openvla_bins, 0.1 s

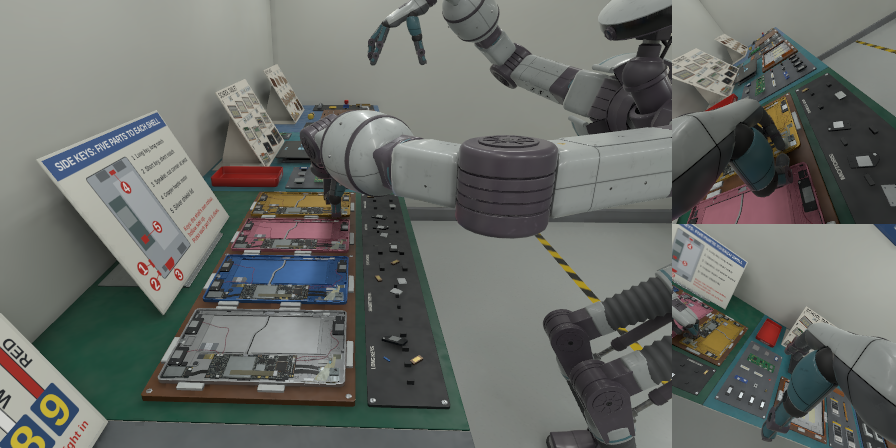R 182 -485 1292, 1 91 41, -100 -3 9, 119, tips 21 -14 152, 30 130 154, 6 130 155. L 0 -27 1115, 4 90 43, 7 43 -90, 0, tips 24 -43 134, 27 -72 135, 9 -54 93. Base. Camera 444, -1 -91 -41

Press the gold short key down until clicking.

128 128 128 128 128 128 255 128 128 128 128 128 128 128 128 128 128 128 128 128 128 128 0 128 128 128 128 128 128 128 128 128 128 128 128
